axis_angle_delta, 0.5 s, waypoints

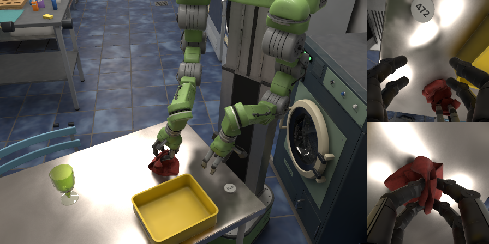R 421 -67 82, 5 -31 -95, 18 -93 32, 3, tips 19 -6 147, 18 13 148, -18 8 148, -18 -8 147. L 351 133 111, 5 -25 -97, 100 5 4, 62, tips 18 39 146, 18 -39 147, -18 -39 147, -18 39 147. Base. Camera 1125 638 1016, -60 -51 -61, -65 76 0

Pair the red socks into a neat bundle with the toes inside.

right position: -0.4 2.5 -2.3; rotation: -0.96 -0.23 0.13 3.5; gripper: 0.0; thumb: -0.1 3.2 -2.2; index: 0.0 -4.5 -3.1; middle: 0.0 -4.3 -3.3; ring: 0.0 4.3 -3.2
left position: 0.0 0.0 0.0; rotation: 0.95 0.29 -0.09 0.1; thumb: 0.0 0.0 0.0; index: 0.0 0.0 0.0; middle: 0.0 0.0 0.0; ring: 0.0 0.0 0.0
base: 0.0 0.0 0.0
